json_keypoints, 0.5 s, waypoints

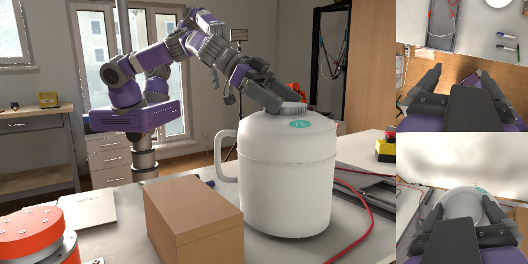R 700 -523 1061, 78 -32 -54, -38 -92 0, 94. L 478 -94 1081, 24 -24 -94, -70 -71 0, 94. Camera 711 -1111 1134, -33 92 -22, 94 33 -5
{"right": {"points": [606.5, -483.8, 1126.4, 721.6, -469.9, 1061.5, 677.8, -575.1, 1061.4]}, "left": {"points": [448.5, -65.1, 1193.9, 437.8, -134.8, 1081.3, 517.7, -53.5, 1081.1]}}

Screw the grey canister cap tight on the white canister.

{"right": {"points": [564.6, -461.8, 1171.8, 679.7, -447.8, 1106.9, 635.9, -553.1, 1106.8]}, "left": {"points": [448.6, -65.1, 1193.5, 437.8, -134.8, 1080.9, 517.8, -53.6, 1080.7]}}
